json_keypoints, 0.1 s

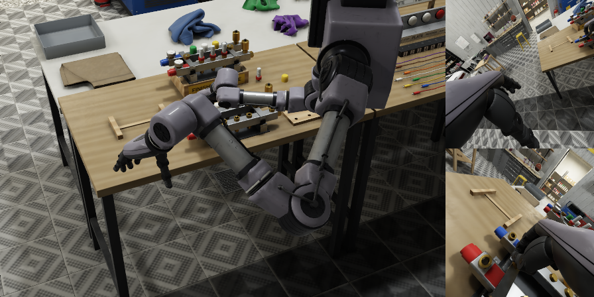R 461 -368 97, 3 1 -100, 70 -72 2, 0, tips 23 45 120, 21 54 123, 5 62 126, -12 43 56, -28 40 51. L 481 400 459, 0 0 -100, -82 57 0, 96, tips 15 12 123, 26 -105 124, 5 -106 125, -16 -106 122, -40 -102 103. Base. Camera 201 1417 1335, 9 -79 -61, -99 -10 -1
{"right": {"points": [456.5, -369.3, 216.7, 453.6, -360.8, 96.6, 467.5, -375.2, 96.9], "thumb": [22.5, 44.6, 120.2], "index": [21.1, 54.1, 123.5], "middle": [5.0, 61.6, 126.2], "ring": [-11.8, 43.0, 55.9], "little": [-27.7, 40.2, 51.0]}, "left": {"points": [481.2, 400.4, 578.6, 433.5, 433.3, 458.5, 528.6, 366.8, 458.6], "thumb": [15.0, 12.0, 123.1], "index": [25.9, -105.4, 124.4], "middle": [5.0, -106.2, 125.3], "ring": [-16.1, -106.3, 121.7], "little": [-39.7, -102.0, 103.2]}, "base": [0.0, 0.0, 0.000]}

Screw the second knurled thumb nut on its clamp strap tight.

{"right": {"points": [455.0, -369.2, 216.5, 452.1, -360.7, 96.4, 466.0, -375.1, 96.7], "thumb": [19.6, 62.8, 112.0], "index": [20.1, 43.1, 118.5], "middle": [5.0, 42.9, 116.8], "ring": [-11.7, 43.1, 56.0], "little": [-27.5, 40.3, 50.9]}, "left": {"points": [480.3, 400.2, 578.1, 432.6, 433.1, 458.0, 527.6, 366.6, 458.1], "thumb": [15.0, 11.9, 123.1]}, "base": [0.0, 0.1, 0.000]}
